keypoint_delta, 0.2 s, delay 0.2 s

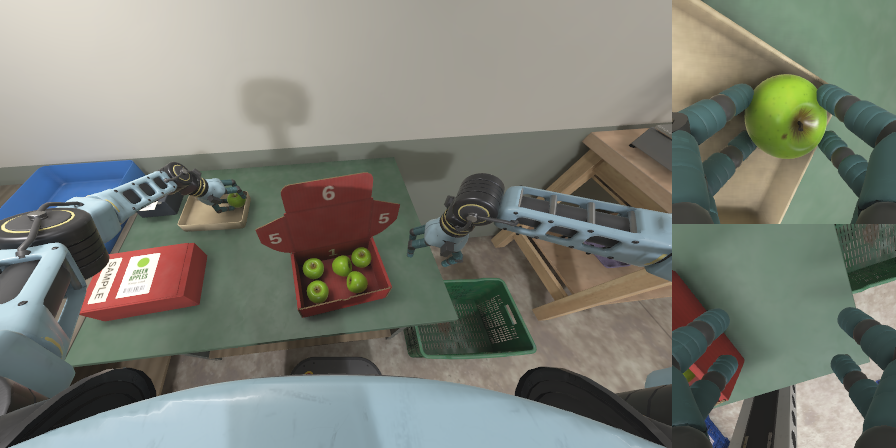R 235 507 269, -2 100 8, 96 4 -28, 70, tips 18 -43 131, 19 43 131, -19 43 131, -19 -43 131. L -361 597 525, 29 85 43, 74 -49 46, 39, tips 19 28 130, 19 -27 131, -19 -27 130, -19 33 131. Base. Head 0 55. Camera 640, 0 82 57, 100 0 0

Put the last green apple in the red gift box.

R499500500495499501504499499t500499500m500500500r500500500 L505415467481517485502498498t500492499i500511498m500510498r500485497 B500500500
